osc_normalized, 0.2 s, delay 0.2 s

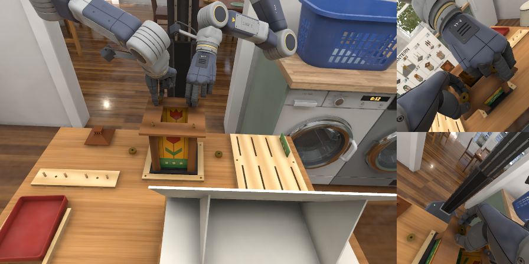R 393 -53 188, 0 0 -100, -100 4 0, 20, tips 17 28 124, 24 63 125, 6 63 125, -10 42 56, -22 42 51. L 394 58 189, 0 -1 -100, -98 21 0, 20, tips 14 -28 124, 24 -63 125, 6 -63 125, -10 -43 56, -22 -42 51. Base. Camera 973 46 577, -74 4 -67, 0 100 6

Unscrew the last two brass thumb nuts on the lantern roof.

[0.001, 0.004, -0.001, 0.000, -0.002, -0.625, 0.40, -0.002, -0.011, 0.000, 0.000, 0.009, 0.001, 0.000, 0.011, 0.000, 0.000, 0.000, 0.000, 0.000, 0.000, 0.000, 0.003, 0.000, -0.002, -0.003, 0.003, -0.633, 0.41, 0.001, 0.009, -0.001, 0.000, -0.007, 0.000, 0.000, -0.011, 0.001, 0.000, 0.000, 0.000, 0.000, 0.000, 0.000, 0.000, 0.000, 0.000]
